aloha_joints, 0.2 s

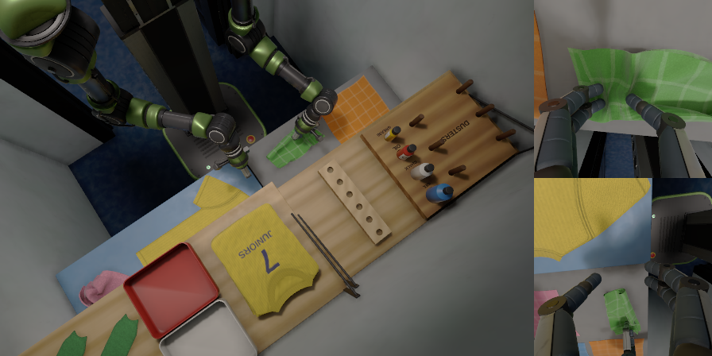R joints -42 -14 112 152 68 47, 366 -28 112, 0 0 -100, -100 1 0, 60, tips 0 -39 145, 12 38 147, -12 38 147. L joints 20 -8 87 38 -92 69, 379 257 -2, 0 0 -100, 4 -100 0, 29, tips 0 13 145, 12 -35 146, -12 -32 146. Torso joints 679. Base. Camera 664 -109 1376, -16 10 -98, 57 82 0
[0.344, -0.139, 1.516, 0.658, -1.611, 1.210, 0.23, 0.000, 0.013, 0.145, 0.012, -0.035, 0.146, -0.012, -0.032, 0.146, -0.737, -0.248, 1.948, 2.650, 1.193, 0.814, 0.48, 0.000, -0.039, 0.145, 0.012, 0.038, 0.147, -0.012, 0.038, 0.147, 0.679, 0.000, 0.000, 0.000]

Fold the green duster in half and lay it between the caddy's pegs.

[0.346, -0.137, 1.511, 0.659, -1.610, 1.207, 0.00, 0.000, -0.012, 0.131, 0.012, -0.013, 0.141, -0.012, -0.010, 0.140, -0.737, -0.248, 1.949, 2.650, 1.193, 0.813, 0.48, 0.000, -0.039, 0.145, 0.012, 0.038, 0.147, -0.012, 0.038, 0.147, 0.679, 0.000, 0.000, 0.000]
